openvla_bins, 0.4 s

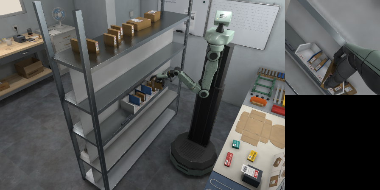R 157 -113 2130, -24 67 70, -90 -42 9, 78, tips 14 -2 149, 27 50 77, 5 139 148, -13 45 71. Base. Camera 1440, 1 -81 -58

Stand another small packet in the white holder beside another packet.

122 194 188 97 131 146 140 128 128 128 128 128 128 128 128 128 128 128 128 128 128 128
